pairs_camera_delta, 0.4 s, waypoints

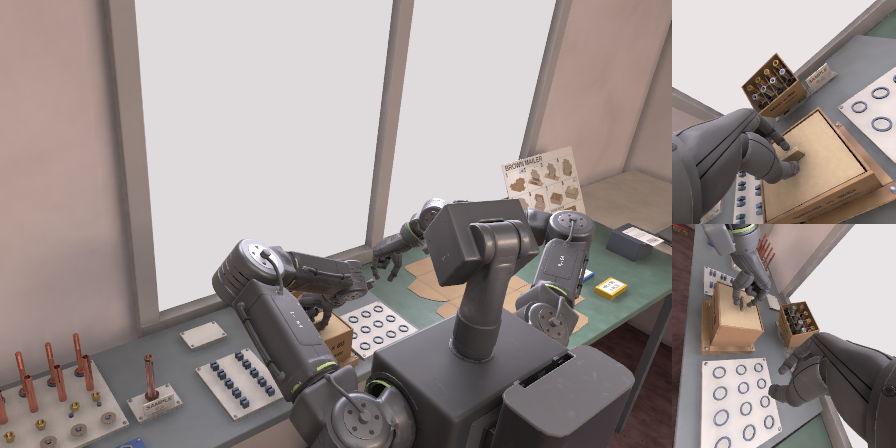R 117 128 1436, -8 88 47, -99 -13 7, 9, tips 13 24 105, 13 55 105, 5 37 62, -8 33 55, -18 32 50. L -44 227 1358, -8 87 48, 68 40 -61, 10, tips 13 -23 105, 13 -54 105, 6 -37 60, -8 -33 54, -18 -33 49. Base. Camera 952, 8 -88 -46

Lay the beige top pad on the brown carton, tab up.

R: position x=+0 y=+0 z=+0 rotation rx=+0.0 ry=+0.0 rz=+0.0 grip=-1 thumb thumb_x=+0 thumb_y=+0 thumb_z=-1 index index_x=+0 index_y=+0 index_z=+0 middle middle_x=+0 middle_y=+0 middle_z=+0 ring ring_x=+0 ring_y=+0 ring_z=+0 little little_x=+1 little_y=+0 little_z=-1 | L: position x=+1 y=-17 z=-9 grip=+1 thumb thumb_x=+0 thumb_y=+1 thumb_z=+0 index index_x=+0 index_y=-2 index_z=+0 middle middle_x=+0 middle_y=+0 middle_z=+3 ring ring_x=+0 ring_y=+0 ring_z=+1 little little_x=+0 little_y=+0 little_z=+1 | base forward=+0 left=+0 turn_left=+0.0
